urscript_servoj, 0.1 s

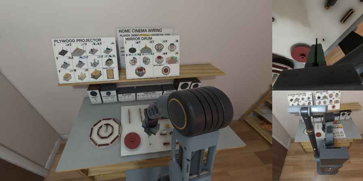R joints -7 12 136 -4 33 56, 362 32 106, -2 -4 -100, -70 -71 5, 3. Torso joints 481. Base. Head -6 39. Camera 25 158 740, 77 -8 -63, -10 -100 0
servoj([-0.1292, 0.2172, 2.3765, -0.0725, 0.5781, 0.9704])
rq_move(247)
set_torso([0.481])
set_base([0.000, 0.000, 0.0000])
set_head([-0.0996, 0.6817])

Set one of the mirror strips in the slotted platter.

servoj([-0.2510, 0.2635, 2.2749, -0.0616, 0.6524, 0.8318])
rq_move(255)
set_base([0.000, 0.000, -0.0001])
